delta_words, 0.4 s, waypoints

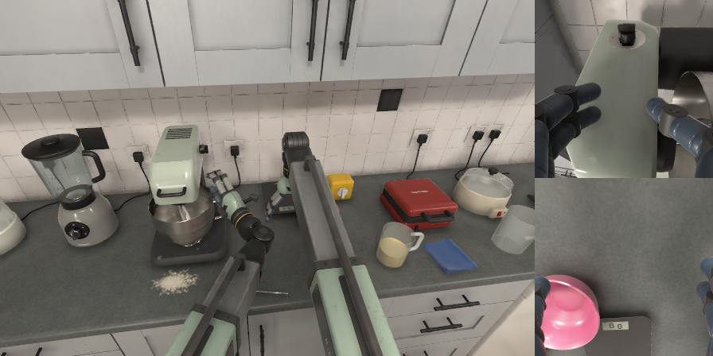R 74 581 649, 0 100 0, -99 0 -13, 126, tips 0 -75 146, 12 74 147, -12 74 147. L -164 483 677, -60 -16 79, -12 99 11, 39, tips 0 29 145, 12 -28 147, -12 -28 147. Camera 747, 0 57 82, 100 0 0

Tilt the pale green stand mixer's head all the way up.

R right 0 L left 30 down 20 near 104 tipnear 4 ccw 10 tipright 5 close 1t500500500i500500500m500501500
